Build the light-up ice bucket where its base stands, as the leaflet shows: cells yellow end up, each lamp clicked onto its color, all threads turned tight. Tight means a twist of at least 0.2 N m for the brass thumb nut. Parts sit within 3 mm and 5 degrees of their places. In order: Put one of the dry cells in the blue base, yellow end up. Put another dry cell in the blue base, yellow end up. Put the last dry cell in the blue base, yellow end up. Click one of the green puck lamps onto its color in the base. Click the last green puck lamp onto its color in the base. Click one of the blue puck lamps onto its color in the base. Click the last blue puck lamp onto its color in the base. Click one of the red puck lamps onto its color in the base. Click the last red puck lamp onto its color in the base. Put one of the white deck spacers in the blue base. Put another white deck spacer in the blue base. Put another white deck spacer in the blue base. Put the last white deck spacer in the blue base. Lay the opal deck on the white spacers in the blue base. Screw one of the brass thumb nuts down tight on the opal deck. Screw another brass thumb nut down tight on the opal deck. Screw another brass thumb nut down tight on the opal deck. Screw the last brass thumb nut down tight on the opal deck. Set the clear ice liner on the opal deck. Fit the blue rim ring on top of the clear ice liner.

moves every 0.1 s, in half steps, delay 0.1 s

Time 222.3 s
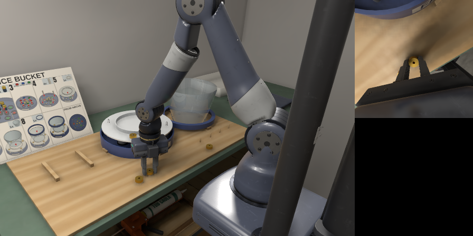C525 R484641439500600500593500537026e516505424

R502482501
R504464505500496500500
R514452521500486500500
R523448538500474500500
R528458552500468500500
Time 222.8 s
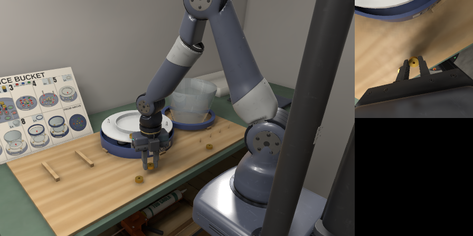C525 R485634441500600500591500542026e522501422

R530472556500464500500
R530478559500462500500
R529478558502464501500
R525478560503462500500
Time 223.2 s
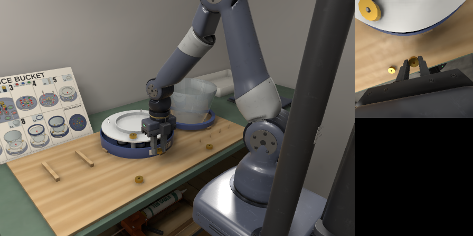C525 R492627453500600499577501564026e530498425

R523478558501462498500
R518478562500462500500
R513480561500464500500
R509480560501464498500
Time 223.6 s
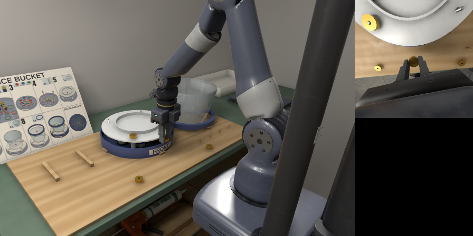C525 R496622466499600500555501583026e535497429

R506478561501464498500
R502478562502462501500
R499480563502462501500
R497480563500462500500
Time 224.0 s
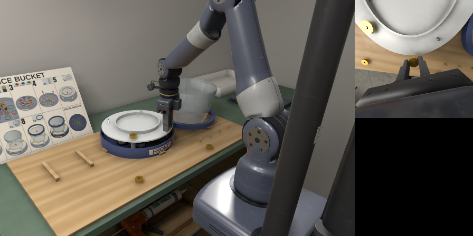C525 R498618480500600500530500595026e536498434

R497482563500464500500
R495492559500466500500
R495504549502472501500
R498516532502482501500
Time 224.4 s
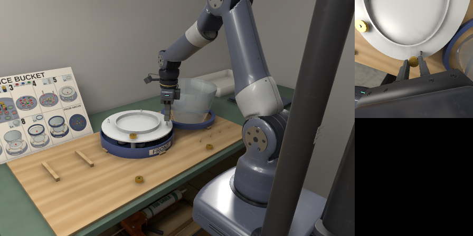C525 R497615495500600499500501600026e535503442

R501522511
R502514501
R501504498
hold
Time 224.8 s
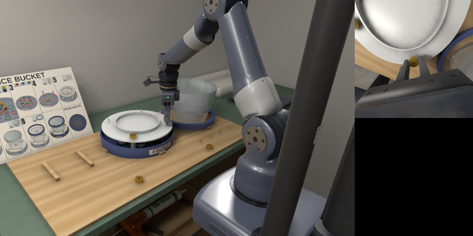C525 R496619498500600500494500600026e534505445

hold
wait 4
R502500501501500498500
R503502502
R503506500
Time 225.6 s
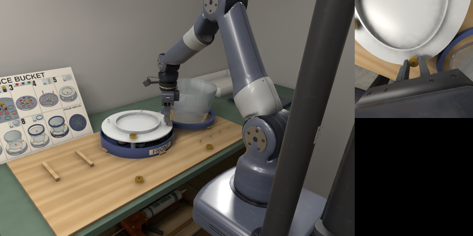C525 R496619498501600501495499600026e534505445

R501510498
R501510498
R501510498
R503510500
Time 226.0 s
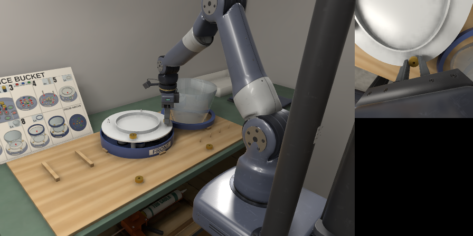C525 R496621498501600501495499600026e533505445

R503510500
R501508498
R501504498
hold
